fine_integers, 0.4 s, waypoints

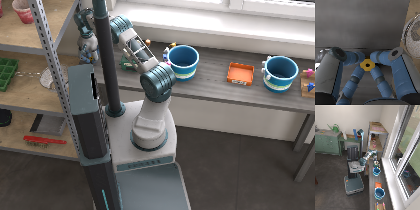R -139 580 21, 0 0 -100, -44 90 0, 22, tips 0 -20 156, 20 0 157, 0 21 156, -20 0 157. Base. Camera -66 -921 1494, 11 61 -79, 98 -19 -1
-13865,58002,2102,-7057,30593,-52,2183,0,-1992,15635,2048,0,15694,0,2091,15632,-2033,0,15650,0,0,0

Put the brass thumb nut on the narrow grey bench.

-13865,58002,1702,-7124,30593,2,720,0,107,14535,-1550,-100,13194,150,-1308,13330,1363,-100,13252,60,0,-4
